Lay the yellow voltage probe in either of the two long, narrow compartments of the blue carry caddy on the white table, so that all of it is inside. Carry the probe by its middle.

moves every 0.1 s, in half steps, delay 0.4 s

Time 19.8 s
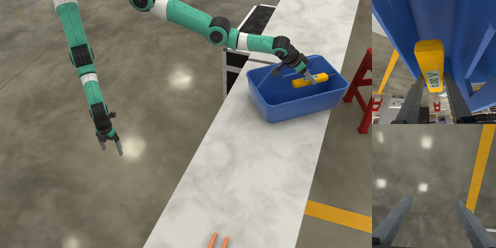C544 R392811537500600500591500459080e378706577 L613744559560578515475500597035e519682565

hold
R500504500e500502500 L500502500
R500512500e500512500 L500512500e502510499
R500528500e500526500 L500526500e502524499
R500544500e502534492 L500542500e502536499
R500560500e503542489 L502558499e504542498
R501568497e502548492 L502566499e505544497
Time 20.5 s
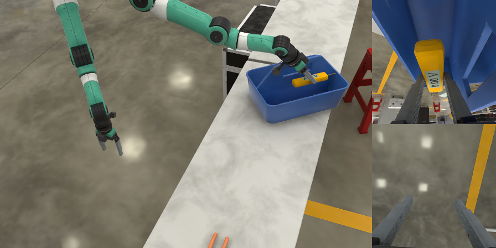C544 R392811536500600500591500459080e378706577 L613744560560578515475500597035e519682565

R501568497e501556497 L500568500e505546497
R502566499e500560500 L500564500e504552498
R501562497e500558500 L500558500e500558500
R501562497e500558500 L500556500e499560498
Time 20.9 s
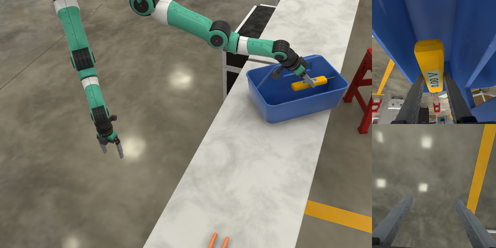C544 R392817537500600500591500459080e378711576 L613750560560578515475500597035e519687565

R501562497e500558500 L500556500e499560498
R501562497e501560502 L500560500e500558500
R502562499e501560502 L500560500e499558498
R502560499e500558500 L500558500e499560498
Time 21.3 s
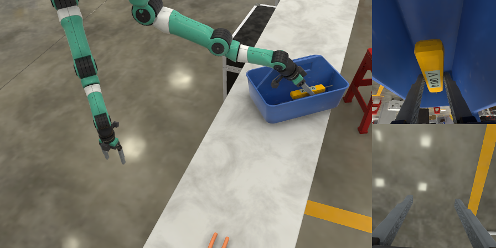C544 R392828537500600499591499459080e379720575 L613761560560578515475500597035e520696565

R503556496e500558500 L500550500e496566500
R503544496e497562511 L500540500e494566501
R501526497e497546511 L500524500e496544500
R500512500e496524509 Le497520499
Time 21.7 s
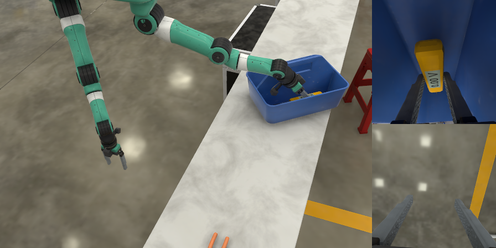C544 R392838537500600499591499459080e378730575 L613771560560578515475500597035e520706565

Re499506503
hold
hold
hold
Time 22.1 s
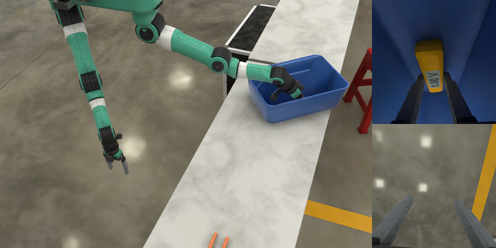C544 R392846536500600500591500459080e378740576 L613778560560578515475500597035e519716565

L500504500500500500513
hold
hold
L500502500
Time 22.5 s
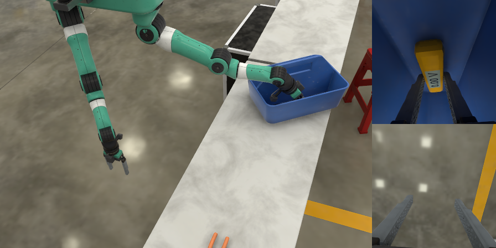C544 R392846536500600500591500459080e378741577 L614778560560578515475500597035e519717565

hold
hold
hold
R500496500e500496500 L500496500
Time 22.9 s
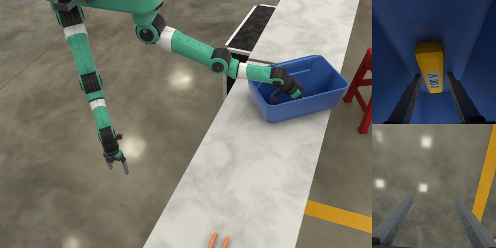C544 R392846536500600500591500459080e378741577 L613779560560578515475500597048e519716565

R500486500e500486500 L500486500e499486498
R500472500e500472500 L500472500e499472498
R500456500e498462505 L500458500e499460498
R500442500e498456508 L500444500e497454499
R501432502e501440497 L500432500e497450499
R499432503e502434492 L500432500e497446499
R500432500e503432489 L500434500e499442498
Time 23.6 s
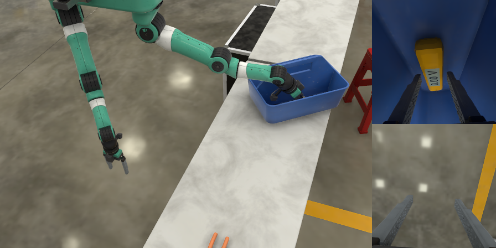C544 R392844536500600500591500459080e378739577 L614777560560578515475500597048e519715565

R499436503e502438495 L500440500e499442498
R499436503e502438495 L500440500e501440497
R499438503e500442500 L500442500e499442498
R499438503e501440497 L500440500e501440497
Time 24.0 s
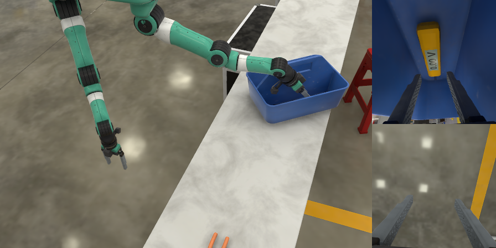C544 R392834536500600501591501459080e378730577 L613766560560578515475500597048e519706565

R499438503e500440500 L500440500e499440498
R499440503e500442500 L500442500e499442498
R499438503e501440497 L500440500e499440498
R499440503e500442500 L500442500e499442498
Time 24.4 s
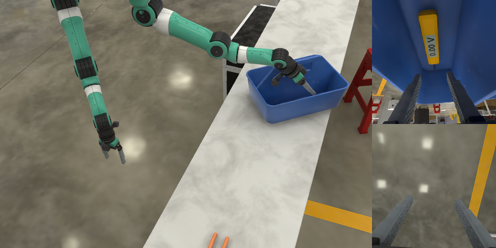C544 R392824536500600501591501459080e378720577 L613756560560578515475500597048e519697565

R499442503e497446504 L500446500e502440499
R499452503e500442500 L500456500e504436498
R499466503e501454497 L500468500e504450498
Re502472495
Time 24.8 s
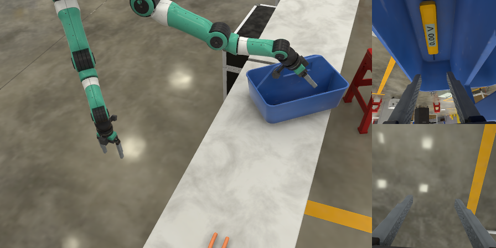C544 R392814536500600501591501459080e378710577 L614746560560578515475500597048e519687565

hold
hold
hold
hold
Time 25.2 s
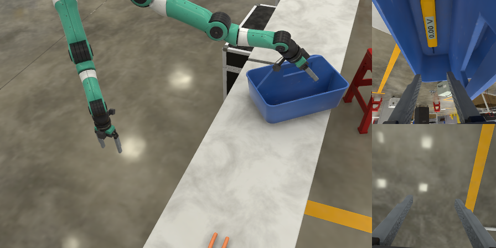C544 R392805536500600500591500459080e378701577 L613738560560578515475500597048e519676565

hold
hold
hold
hold
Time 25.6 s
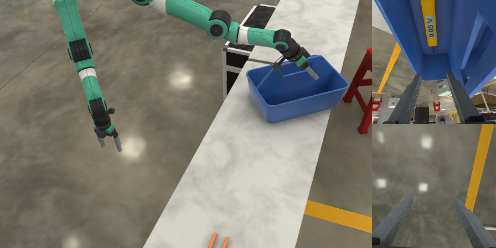C544 R392805537500600500591500459080e378699577 L613738560560578515475500597048e519675565

hold
hold
hold
hold
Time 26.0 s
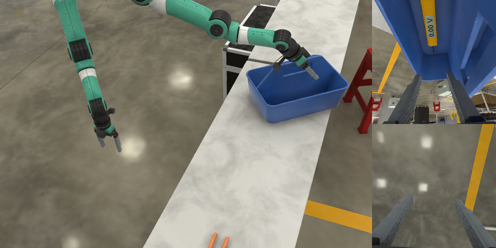C544 R392805536500600500591500459080e378699577 L613737560560578515475500597048e519675565

done
